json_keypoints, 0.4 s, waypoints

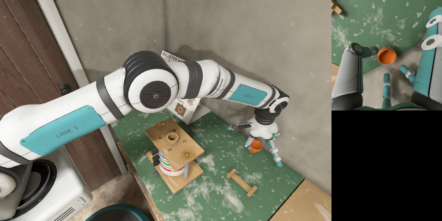R 758 -322 82, 20 -4 -98, 96 -17 20, 72, tips 0 -44 146, 112 -37 129, 26 36 146, -26 35 147, -113 -37 129. Base. Camera 207 -376 645, 50 56 -66, 71 -70 -6
{"arm": {"points": [734.1, -317.2, 199.8, 713.8, -314.3, 73.0, 802.5, -329.5, 91.8], "thumb": [0.0, -44.1, 146.3], "index": [112.4, -36.9, 129.3], "middle": [25.7, 35.7, 146.5], "ring": [-26.1, 35.4, 146.5], "little": [-113.2, -37.0, 128.8]}, "base": [0.0, 0.0, 0.000]}

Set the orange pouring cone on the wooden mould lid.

{"arm": {"points": [736.9, -318.0, 191.2, 716.5, -315.1, 64.3, 805.5, -330.3, 83.1], "thumb": [0.0, -44.3, 146.3], "index": [112.7, -37.1, 129.0], "middle": [26.3, 35.4, 146.4], "ring": [-26.6, 35.5, 146.3], "little": [-113.0, -37.0, 129.0]}, "base": [0.3, 0.1, 0.001]}
